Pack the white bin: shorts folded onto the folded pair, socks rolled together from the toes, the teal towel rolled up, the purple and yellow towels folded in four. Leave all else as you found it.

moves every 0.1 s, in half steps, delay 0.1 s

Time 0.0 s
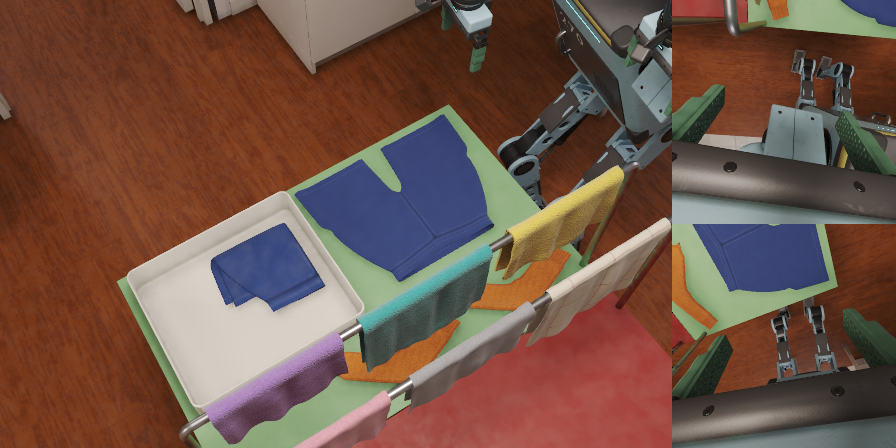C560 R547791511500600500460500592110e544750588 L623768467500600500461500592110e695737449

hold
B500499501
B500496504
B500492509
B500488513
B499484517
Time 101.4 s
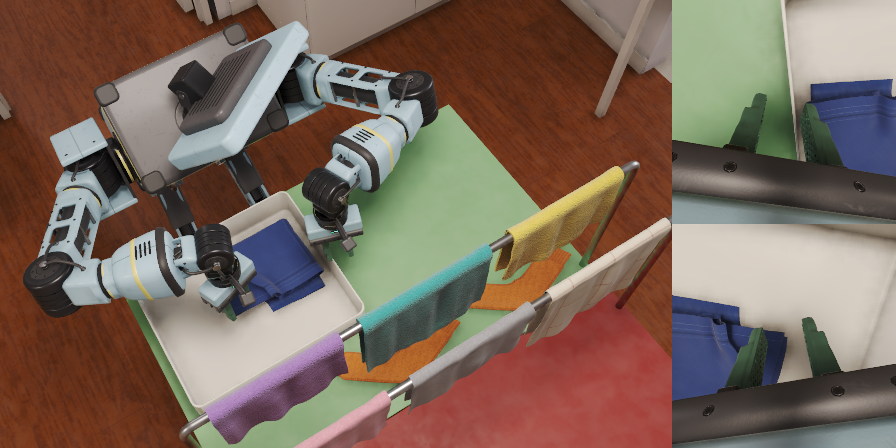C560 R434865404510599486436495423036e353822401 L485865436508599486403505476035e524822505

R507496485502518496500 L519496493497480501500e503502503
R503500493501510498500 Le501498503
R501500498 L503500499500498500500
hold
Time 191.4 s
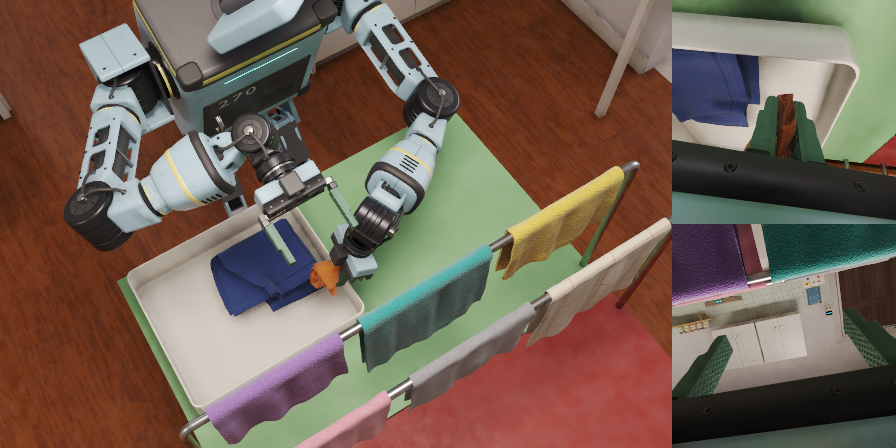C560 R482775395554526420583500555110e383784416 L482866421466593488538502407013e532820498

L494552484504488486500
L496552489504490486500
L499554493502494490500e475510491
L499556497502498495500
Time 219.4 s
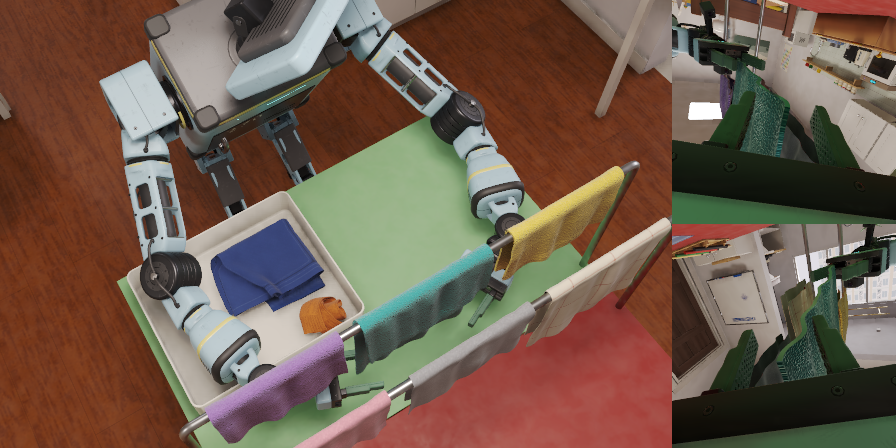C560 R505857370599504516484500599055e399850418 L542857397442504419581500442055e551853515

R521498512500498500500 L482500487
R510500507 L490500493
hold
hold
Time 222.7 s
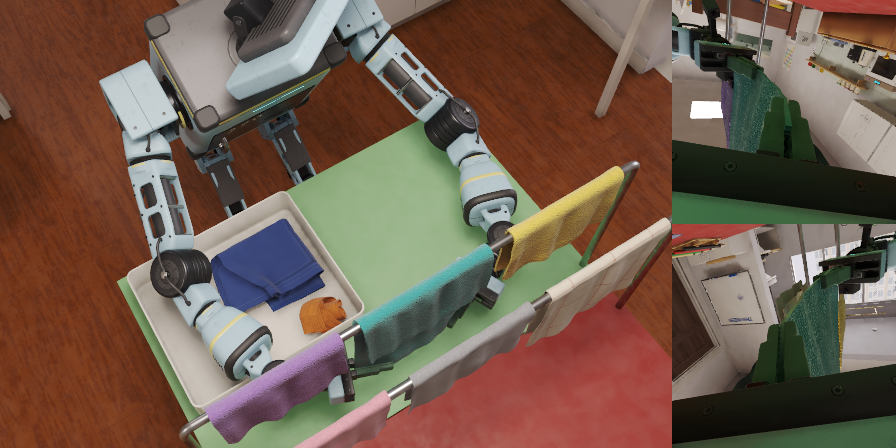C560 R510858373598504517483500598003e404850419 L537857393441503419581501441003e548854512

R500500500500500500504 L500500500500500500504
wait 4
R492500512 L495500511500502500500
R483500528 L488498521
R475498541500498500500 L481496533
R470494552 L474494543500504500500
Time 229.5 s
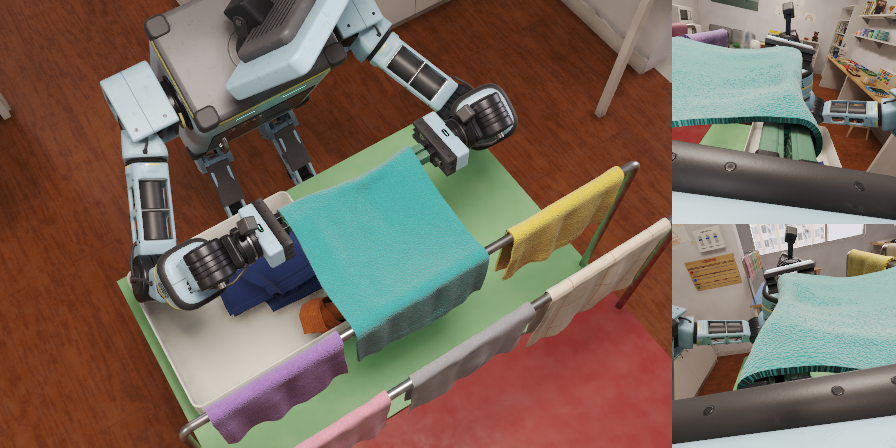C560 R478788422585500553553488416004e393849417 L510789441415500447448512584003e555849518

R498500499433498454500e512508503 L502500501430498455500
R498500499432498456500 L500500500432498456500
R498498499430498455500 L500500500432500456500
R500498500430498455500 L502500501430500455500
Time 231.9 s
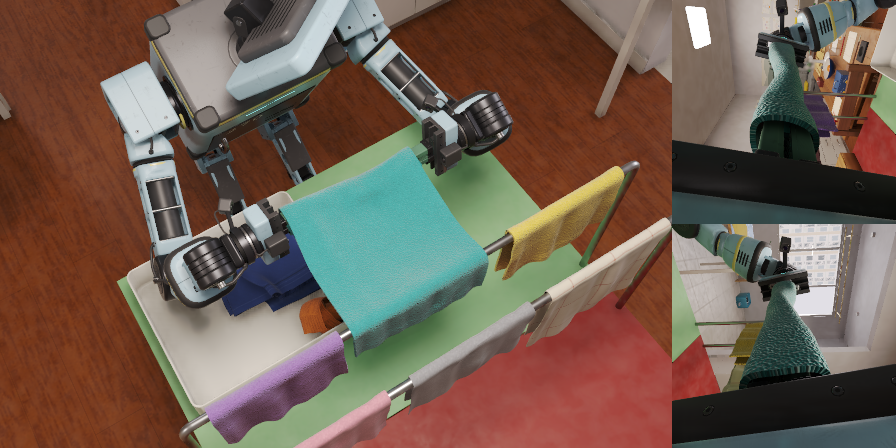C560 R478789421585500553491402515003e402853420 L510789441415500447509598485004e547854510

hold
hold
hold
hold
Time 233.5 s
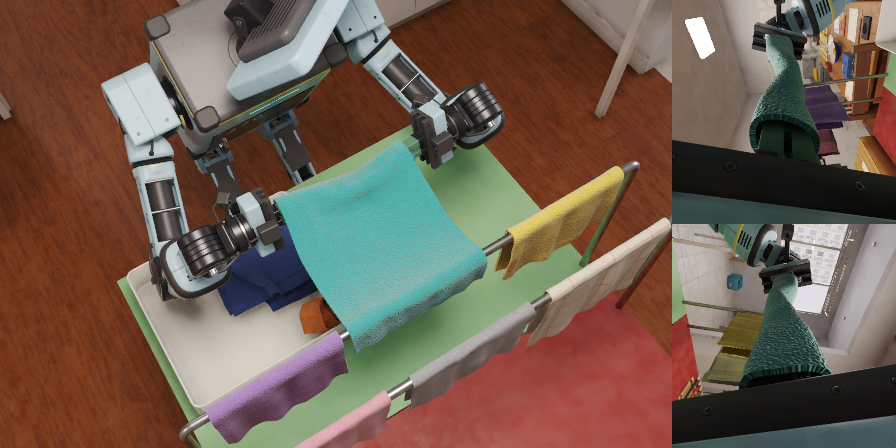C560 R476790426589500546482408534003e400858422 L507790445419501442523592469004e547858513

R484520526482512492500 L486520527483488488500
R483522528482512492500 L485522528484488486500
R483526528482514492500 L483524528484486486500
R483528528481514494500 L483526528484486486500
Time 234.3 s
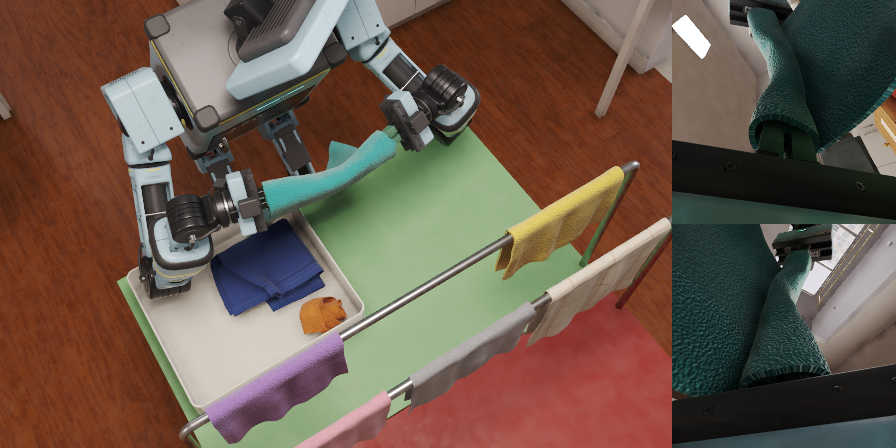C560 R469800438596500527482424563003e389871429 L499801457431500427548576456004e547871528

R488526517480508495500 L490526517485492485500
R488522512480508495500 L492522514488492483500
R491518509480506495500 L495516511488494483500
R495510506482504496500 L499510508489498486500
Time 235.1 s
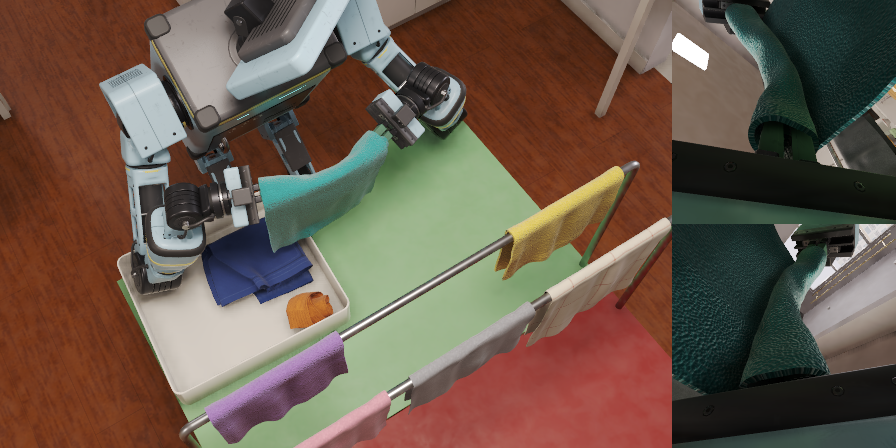C560 R466808443598500518485442580003e382878434 L497808461438500422564557449004e545876536

hold
hold
R499500497500500500500
hold
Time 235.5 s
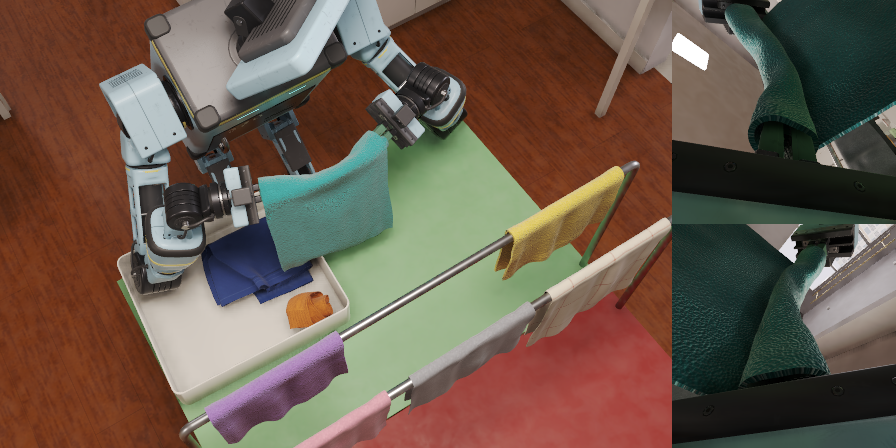C560 R466808443598500518485442580003e382878434 L497808461438501422564557449004e545876536

hold
hold
hold
hold
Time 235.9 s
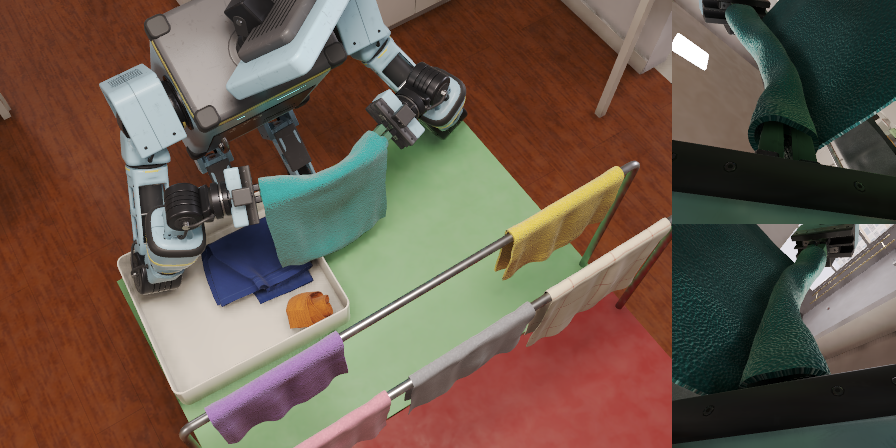C560 R466808443598500519485443581003e382878434 L497808461438501422564557449004e545876536

hold
hold
hold
hold
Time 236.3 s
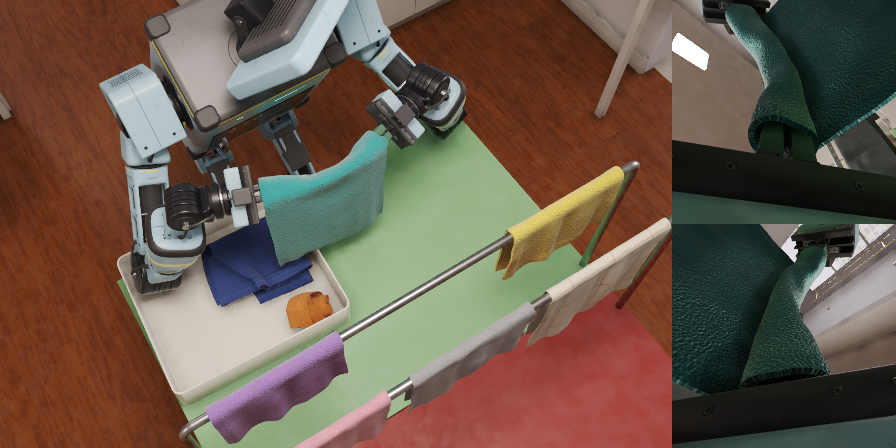C560 R466808443598500519485443581003e382878434 L497808461438501422564557449004e545876536

hold
hold
hold
hold
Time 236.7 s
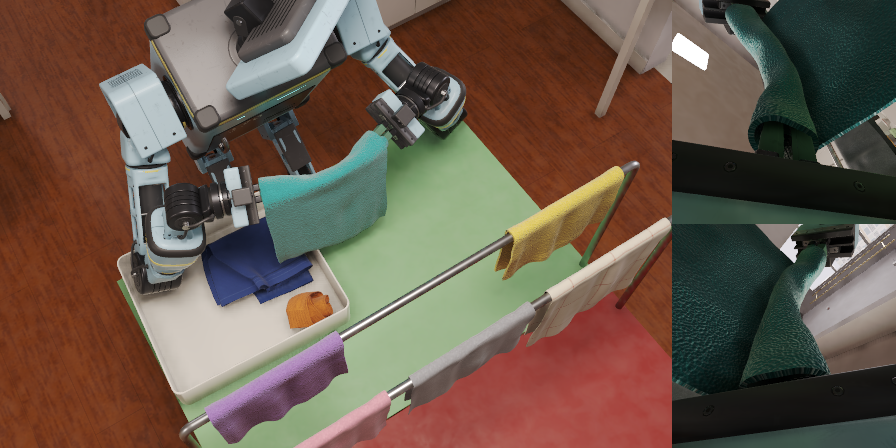C560 R466808443598500519485443580003e382878434 L497808461438501422564557449004e545876536

hold
hold
hold
hold
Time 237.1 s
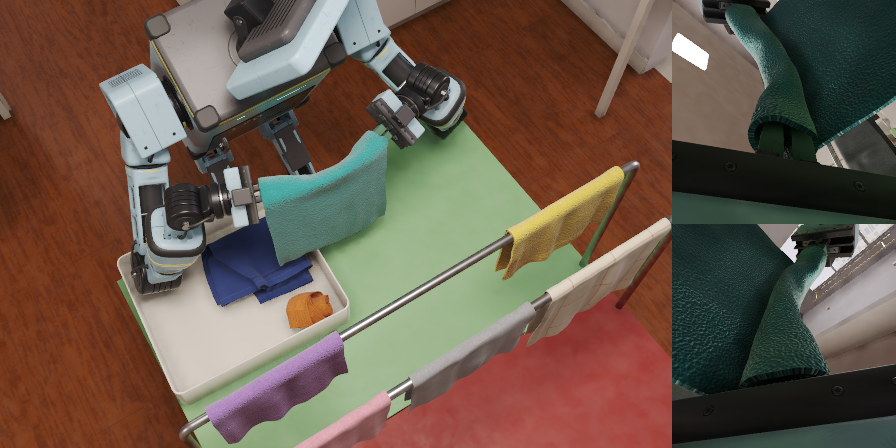C560 R466808443598500519485443580003e382878434 L497808461438501422564557449004e545876536

hold
R496492498e472480490 L500490500e512484512
R496476498e440448477 L499474502498500499500e534454533
R496460500e430422475 L501458503e545426542
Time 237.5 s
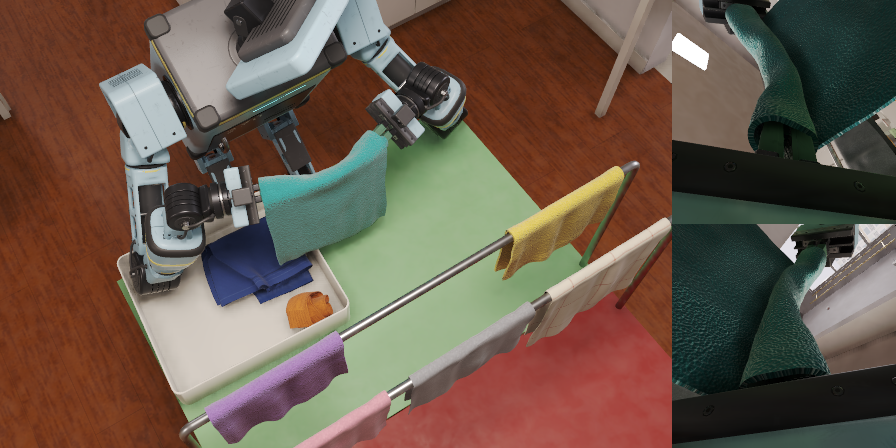C560 R466807443598500519485443580003e379876434 L496807461438500422564557449004e546875537

R497448501e437412478 L501448503e542416539
R498444499e448412483 L501444503500500500500e534416533
R499450497500500500500e458420492 L502450501e524424529
R499458497e463430499 L503456499e516432529
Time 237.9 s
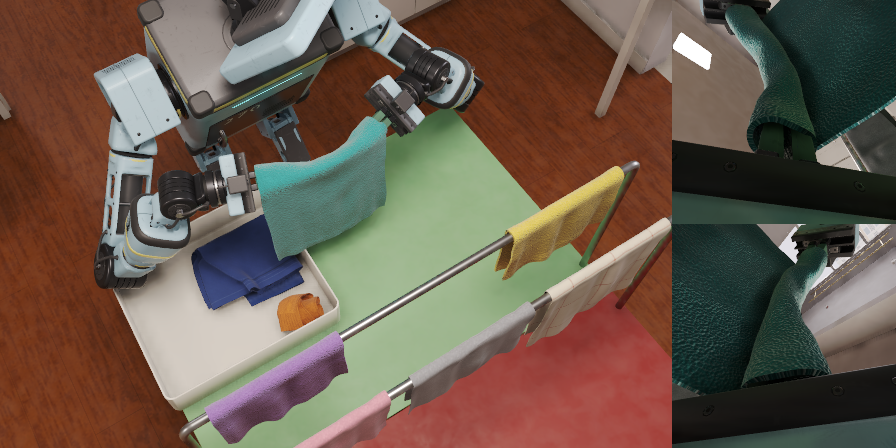C560 R466796443598500519484443581003e367858429 L496796462438500422565556449004e555858544

R498462495e463434505 L503460499e511436529
R501472494502502501500e462440511 L503472497e504444535
R501490494504502502500e463456514 L506492496e501460536
R501504494e474480508 L505504498501500503500e503482523
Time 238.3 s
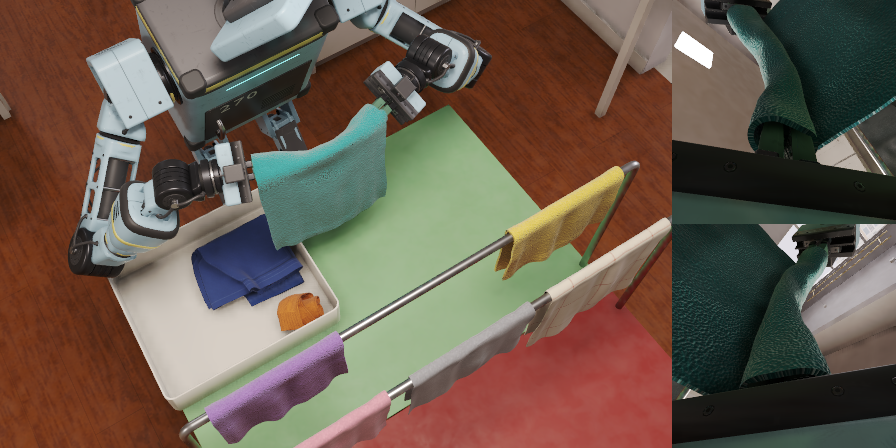C560 R466787443598500519484444581003e359843429 L496787462438500422565556448004e557843550

Le503498508
hold
hold
hold
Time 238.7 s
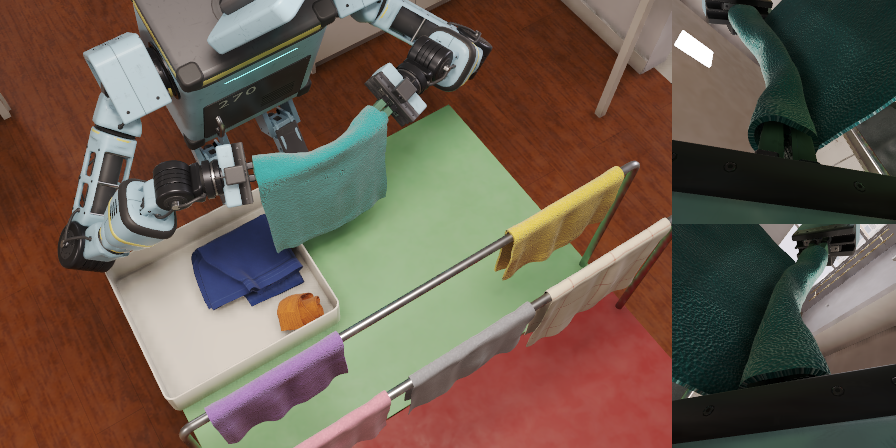C560 R466788442598500519485443580003e356841430 L496788461437500422564557449004e557841553

hold
hold
hold
hold
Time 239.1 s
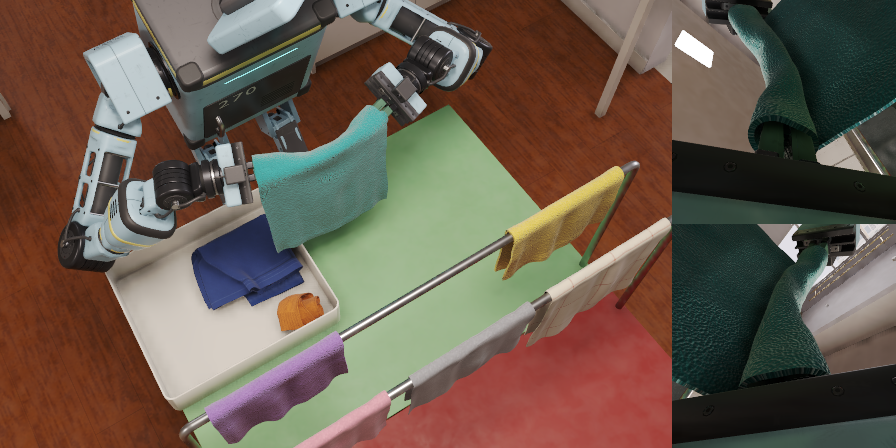C560 R466788443598500519485443580003e356840430 L496788461437500422564557448004e558841553

hold
hold
hold
hold
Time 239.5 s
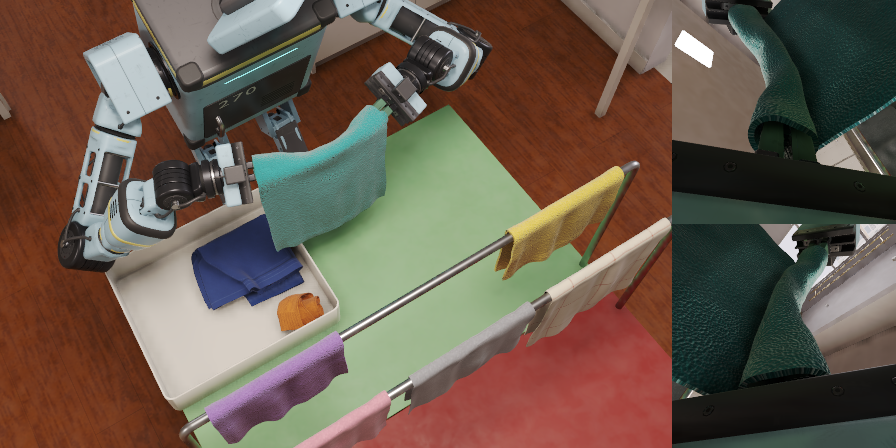C560 R466788443598500519485443580003e356840430 L496788461437500422564557448004e558841553

hold
hold
hold
hold
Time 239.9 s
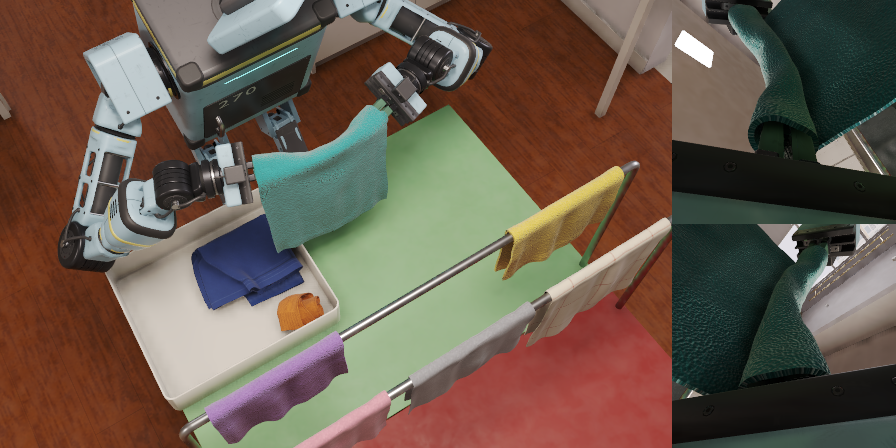C560 R466788443598500519485443580003e356840430 L496788461437500422564557448004e558841553

R499500497490504498500 L505500498495496491500
R499500497479506497500 L505500498490492482500
R497498497469504495500 L504498500483494475500
R497498497461500494500 L504498502475498467500
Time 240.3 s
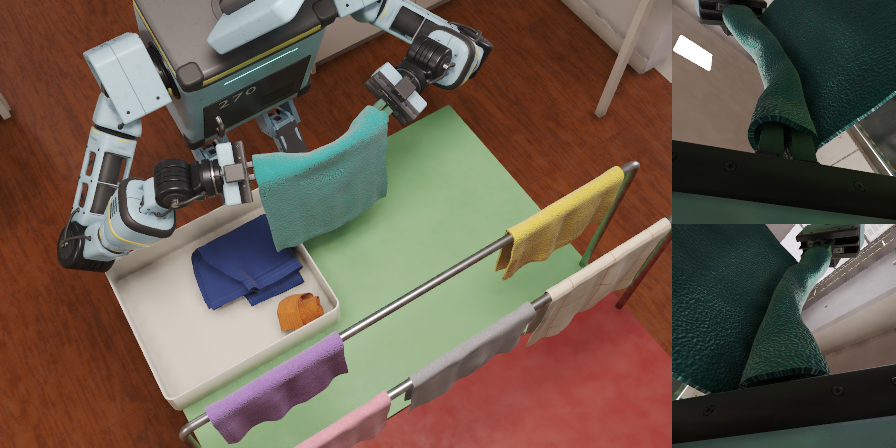C560 R466788443599500517486449585003e356840430 L496788461439501420569551448004e558840553

R499500497456500491500 L503498499472500465500
R499500497458500492500 L503498499475500467500
R499500497471500496500 L504498502482500477500
R499498497486500498500 L502498501491500487500
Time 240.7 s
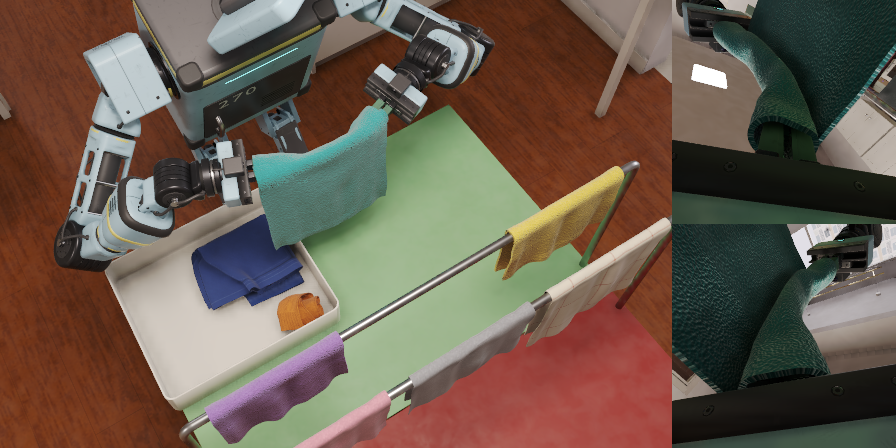C560 R466788442599500516484478596003e355839430 L497788461440501420578522442004e559839554

R499498497490500498500 L503500499494498493500
R498498499490500498500e490488498 L500498500494500493500
R500500500492500499500e475466493 L497498501495500491500e517470516
R500500500494500499500e461448489 L500498500494500493500e529446528
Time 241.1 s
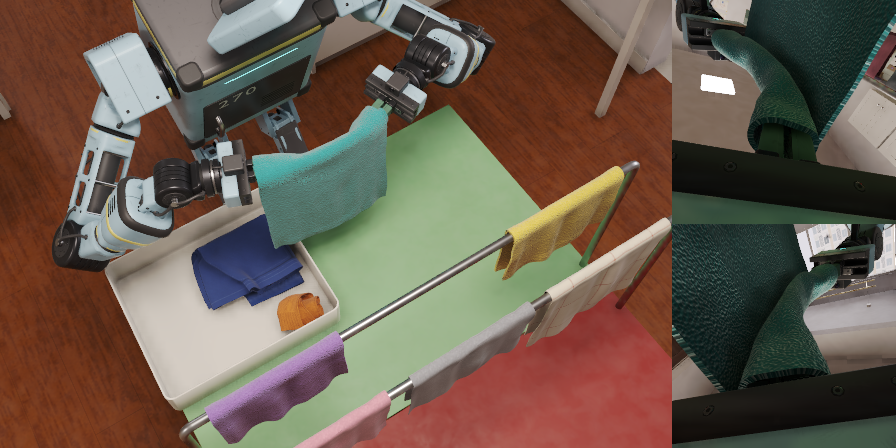C560 R466788442599500516484488598003e354838430 L496788461440500420579512440004e559839555

R497500497494500499500e458442490 L502500501494500493500e529442533
R504500506491498500500e460424486 L491500500495504491500e532424527
R508500512489496500500e459398484 L483498499496506489500e534396526
R500502500491500500500e452388494 L496502500495502491500e527386536
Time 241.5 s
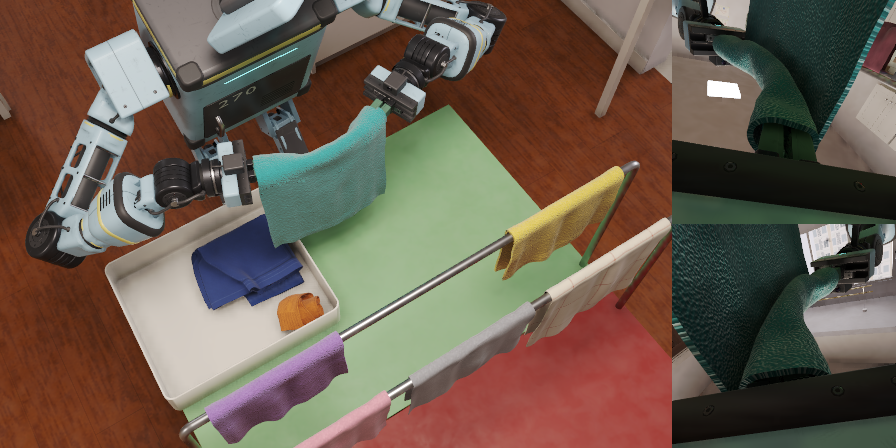C560 R467787443598500517483494598003e346824427 L495787461439501421579505439004e566825561

R490502484495506498500e451398506 L513502501495496496500e519394546
R492498488493504497500e465412509 L510498502495498496500e509408533
R497500497492502499500e480426506 L504500502494500493500e504422520
R497500492492502499500 L506500501493498490500e499430517
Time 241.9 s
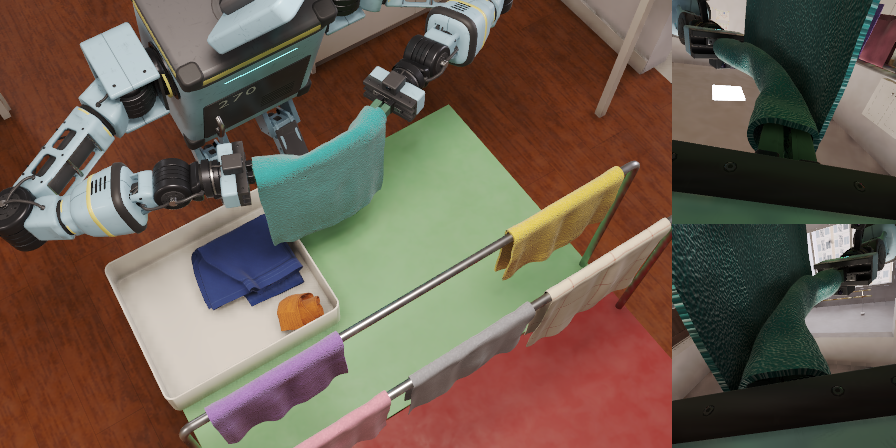C560 R466787443599500517483501599003e336803427 L496788461440501420580500440004e570803568

R496500494490502498500 L506500501495498491500e499450513
R497502497489500500500 L504502502495500491500e499472506
R497502497491500500500 L502502501495500491500e498482504
R497500497490500498500 L502500501495500491500
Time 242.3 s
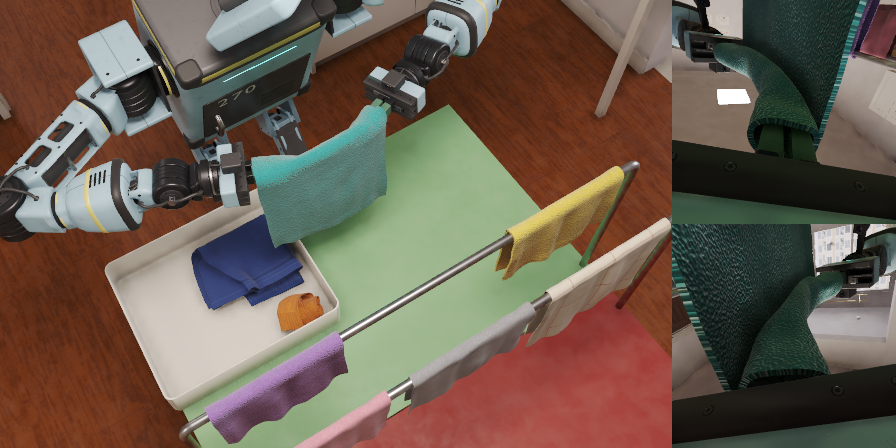C560 R466787442599500516484508598003e335797428 L496787461440500420580492440004e570791570

R496496498490500498500 L502496501493500492500e498484504
R497500497487500499500 L504502502492500490500
R497500497475500497500 L504502502486500478500
R497502497462500496500 L502502501479500469500
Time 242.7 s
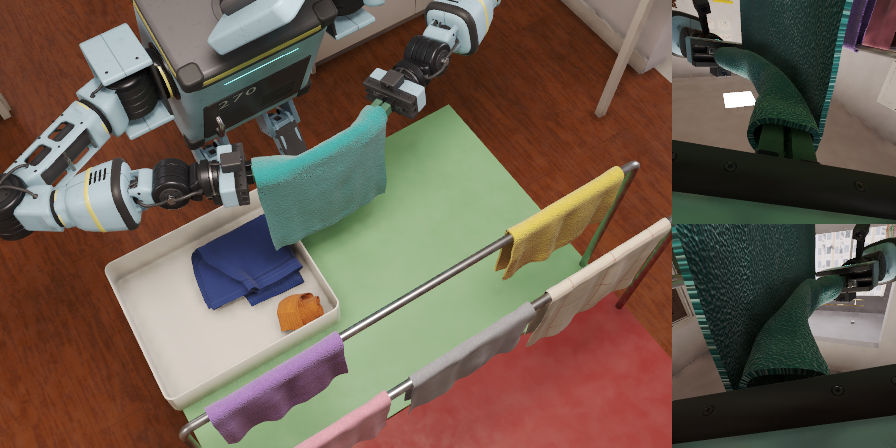C560 R466787442599499516485516598003e335794428 L497787461440500420579484441004e570788571

R497500497457500494500 L502500501474500464500
R497500497455500493500 L502502501473500464500
R499500497454500495500 L503502499473500464500
R499500497454500495500 L504500500474498464500
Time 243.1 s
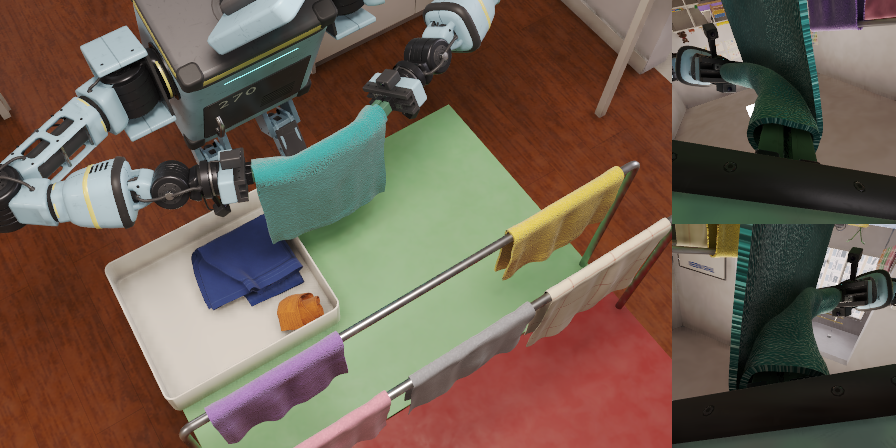C560 R466787443599499516486545588003e334789429 L496787461440500420571454446004e569787571

R499500497455500493500 L504500502473498464500
R497500497455502493500 L502502501473500464500
R497500497455502493500 L503502499473500464500
R499500497457502494500 L503500499473498464500
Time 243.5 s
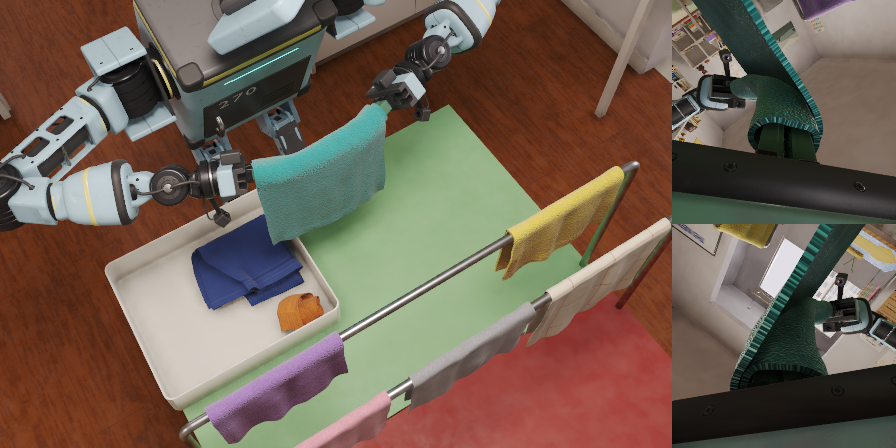C560 R466787443599500517489573568003e334788429 L497788461439500420555427458004e570788571

R499500497457500494500 L503500499473498464500
R499498497455500493500 L504500500473498464500
R499498497455502493500 L503500499473498464500
R499500497455502493500 L502500501473500464500
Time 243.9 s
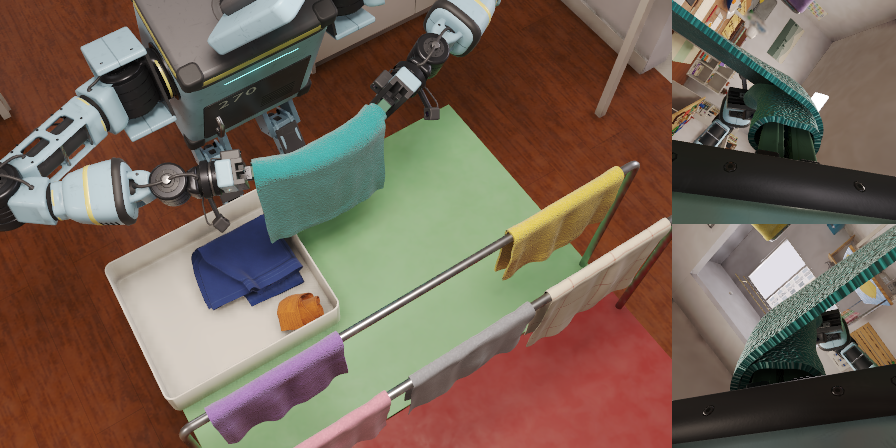C560 R466787443599500517493591540003e334788429 L497788461440500420532408476003e570788571

R499500497455500493500 L502500501473500464500
R499500497455500493500 L503500499473498464500
R499498497455502493500 L503500499473498464500
R498498499456502491500 L503500499473500464500
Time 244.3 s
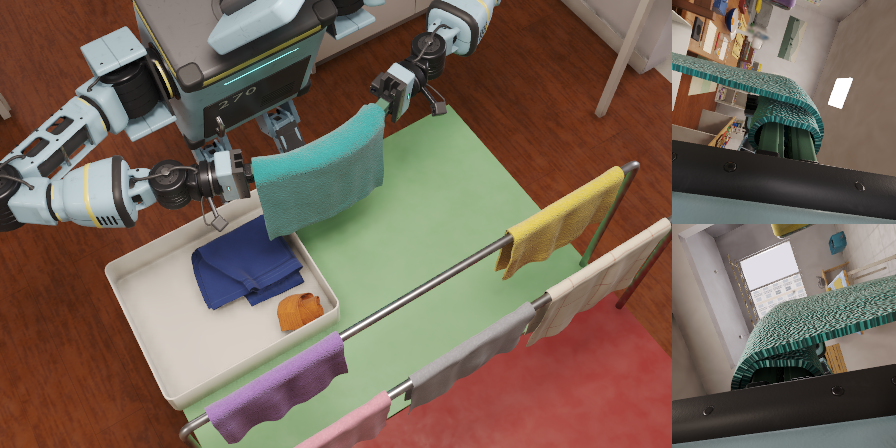C560 R466788442599500517498600507003e334788429 L497788461440501420505400495003e570788571

R498498499456500491500 L503498499473500464500
R499498497455500493500 L503498499473498464500
R499498497455500493500 L503498499472498465500
R498498499455500493500 L502498501472500465500
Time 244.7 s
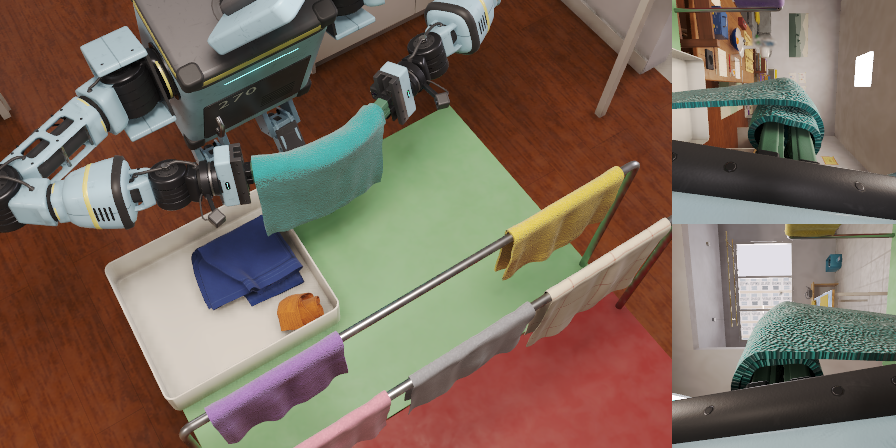C560 R466788442599500517504596474003e334789429 L497788461440501420478404515003e570788571

R499498497455502493500 L503500499473500464500
R500498500456502491500 L503498499473498464500
R500498500456500491500 L502498501472498465500
R498498499455500493500 L502498501472500465500
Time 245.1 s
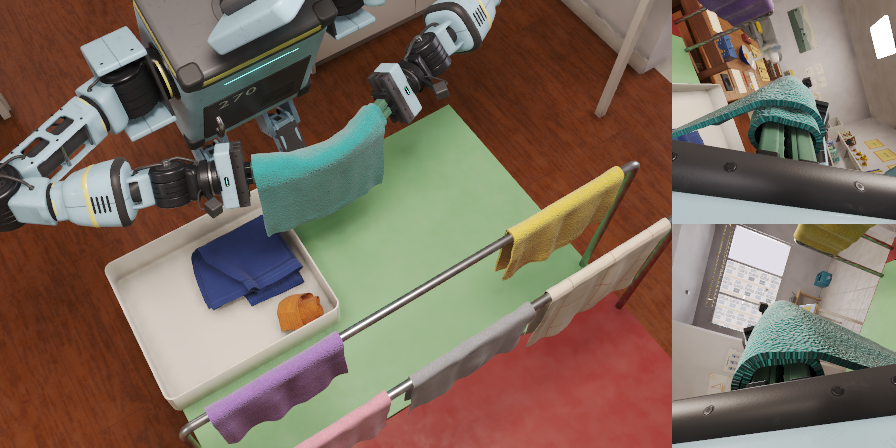C560 R466788443599500516509582443003e334788429 L497788461440501420453418534003e570788571

R498498499455500493500 L501498498473500464500
R498498499455500493500 L503498499473500464500
R498498499456500491500 L502498501472500465500
R500496500456500491500 L502498501472500465500
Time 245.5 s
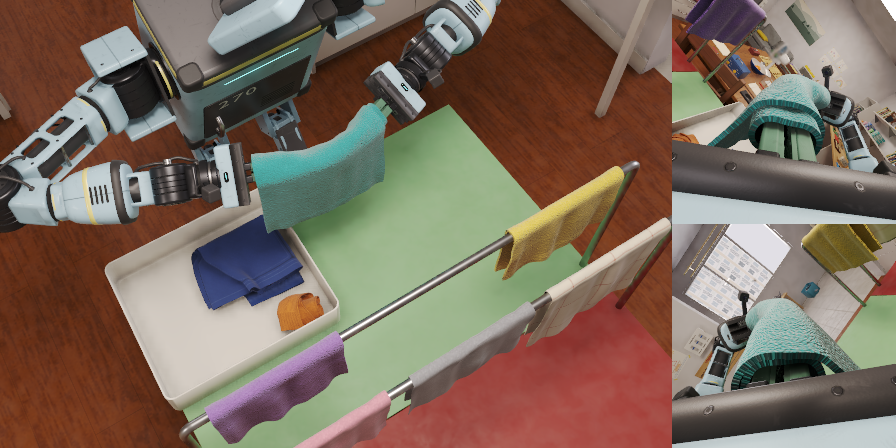C560 R466788442599501517513558420003e334789429 L497788461440501420434442549003e570788571

R499496497456502491500e499484502 L500496500472500465500
R498498499453500492500e498474505 L503496499472500465500
R499498502453498492500e499490502 L502498501472500465500e499494502
R499498502456498491500 L502500501473500464500
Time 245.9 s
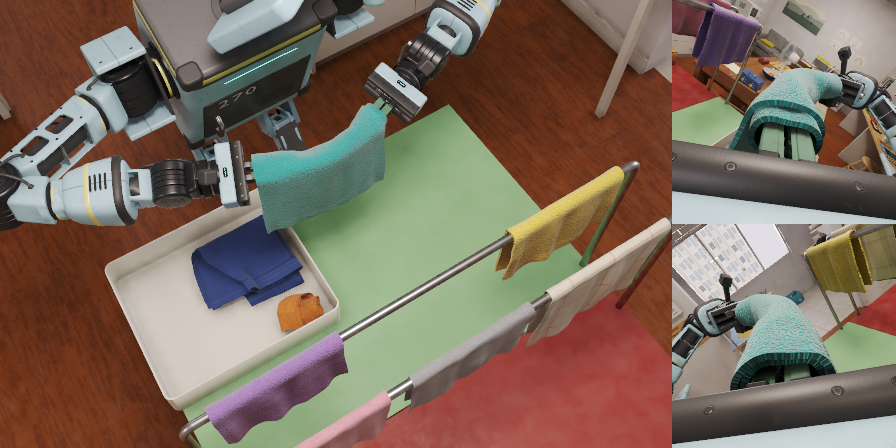C560 R466788442599501516515527405003e334787429 L497788461440501420423473558003e570790571

R498496499456498491500 L500494500471500463500e497482503
R498500499455498493500 L500498500472500465500
R497498501455498493500 L499496502472502465500
R497498501455498493500 L502498501473500464500
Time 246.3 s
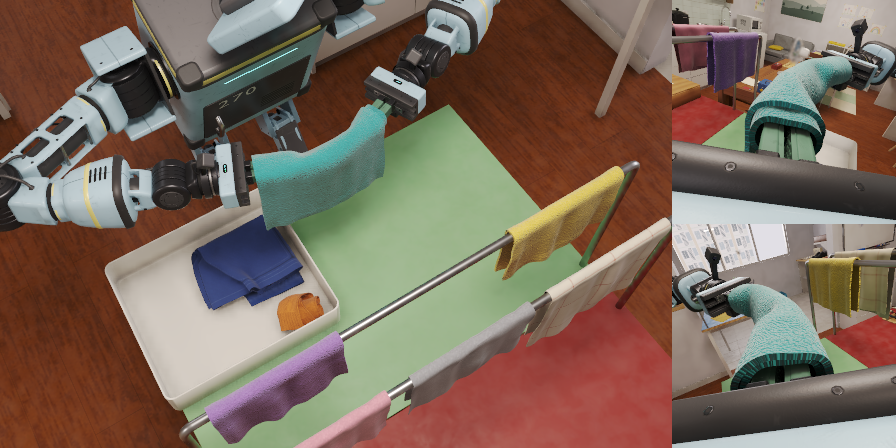C560 R466788442599501516516493402004e334788429 L497788461440501420420507560003e569787571

R499498502455500493500 L502498501473500464500
R500498500455500493500 L502498501472500465500
R498500499456500491500 L502498501472500465500
R497498501456500491500 L501498503473500464500
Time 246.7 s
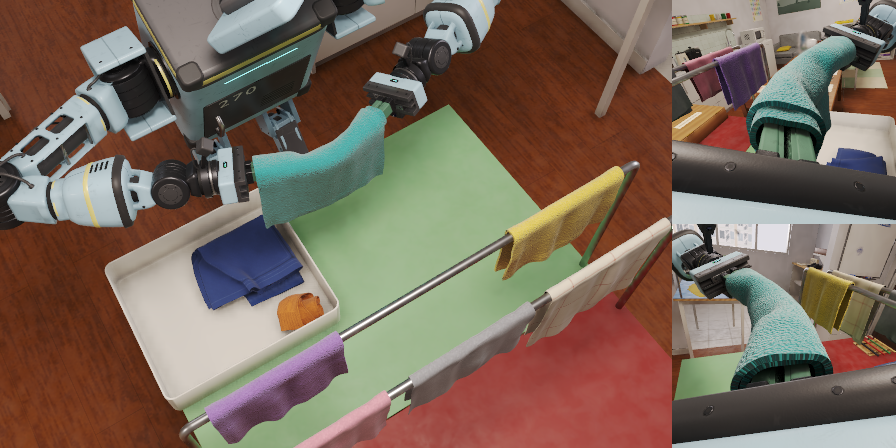C560 R466788442599501516515460410004e334787429 L497788461440501420427540555003e570788571

R497498501455500493500 L501498503473500464500
R497498501457500494500 L501498503474500466500
R498500499474500495500 L502498501483500479500
hold
